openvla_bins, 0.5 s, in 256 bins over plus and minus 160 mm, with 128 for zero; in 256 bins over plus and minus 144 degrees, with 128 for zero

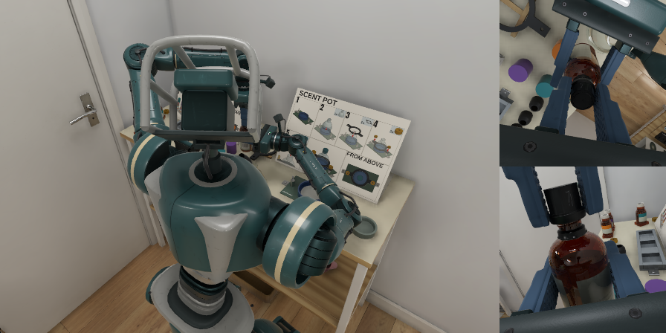R -32 -118 1189, -93 -23 29, 37 -60 71, 44. L -15 -160 1146, 3 78 63, -20 62 -76, 24. Base. Camera 855, -2 -77 -64

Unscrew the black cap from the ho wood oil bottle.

131 129 128 128 128 128 82 128 123 124 128 128 128 34 128 128 128
